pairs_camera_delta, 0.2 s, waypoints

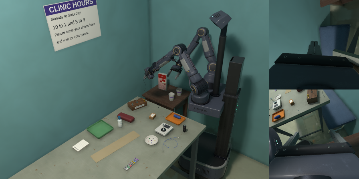R 372 -127 2237, -53 85 -8, -53 -25 81, 110. L 103 -120 2249, -42 41 81, 39 89 -25, 3. Base. Camera 1994, -7 -86 -50

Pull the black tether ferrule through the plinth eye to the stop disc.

R: position x=+0 y=+0 z=+0 rotation rx=+0.1 ry=+0.0 rz=+0.0 | L: position x=+12 y=+13 z=-40 rotation rx=-6.8 ry=+3.6 rz=+5.6 grip=-3 | base forward=+0 left=+0 turn_left=+0.0
